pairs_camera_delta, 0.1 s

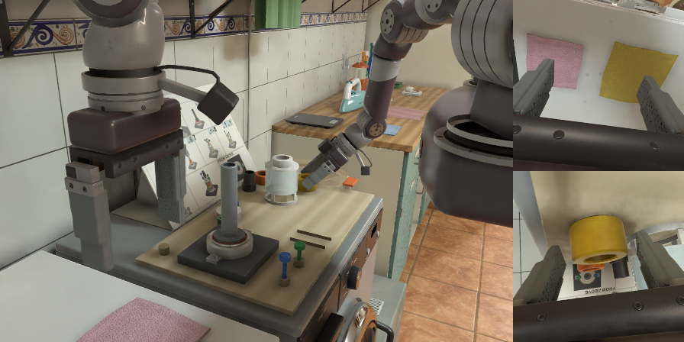R 139 19 1232, -71 64 28, -8 33 -94, 80. L -115 57 437, -1 94 35, -46 30 -83, 94. Base. Camera 1339, 2 -94 -35

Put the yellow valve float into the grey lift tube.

R: position x=-4 y=+6 z=+2 rotation rx=+0.3 ry=+0.2 rz=+0.0 | L: position x=+0 y=+0 z=-1 rotation rx=+0.1 ry=+0.0 rz=+0.0 | base forward=+0 left=+0 turn_left=+0.0
